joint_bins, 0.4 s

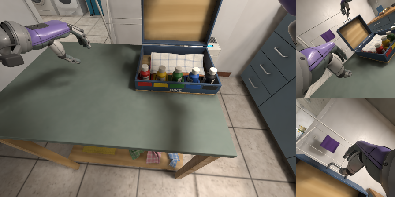R joints 128 15 -66 58 22 -49 51, 819 -65 388, 74 3 -67, 67 2 74, 39, tips 15 20 125, 21 74 126, 4 74 126, -13 75 122. L joints 104 86 -69 123 70 -29 22, 539 255 167, 42 -21 -88, -79 40 -47, 44, tips 15 -17 125, 21 -76 125, 4 -76 126, -12 -77 121. Torso joints 324. Base. Head 5 52. Camera 189 7 397, 61 5 -79, 9 -100 0

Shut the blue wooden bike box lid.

127 126 128 123 127 131 128 87 128 131 127 127 126 127 128 126 127 128 124 128 128 128 128 128 128 128 128 117 128 128 128 128 128 128 128 128 128 128 128 128 128 128 128 128 128 128
